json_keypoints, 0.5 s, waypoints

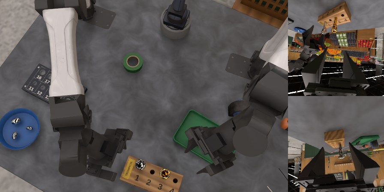R 487 7 67, 1 71 -71, -100 -3 -4, 75. L 432 190 186, 61 -51 -61, 65 76 3, 51. Camera 582 129 943, -31 -13 -94, -37 93 -1
{"right": {"points": [485.8, -78.1, 152.5, 534.0, 7.8, 69.0, 439.1, 5.3, 65.7]}, "left": {"points": [358.4, 250.5, 258.9, 455.1, 216.8, 187.0, 408.9, 163.0, 185.2]}}

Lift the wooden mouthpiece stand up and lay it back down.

{"right": {"points": [490.8, -29.3, 104.6, 537.4, 55.7, 19.4, 442.4, 53.4, 18.1]}}
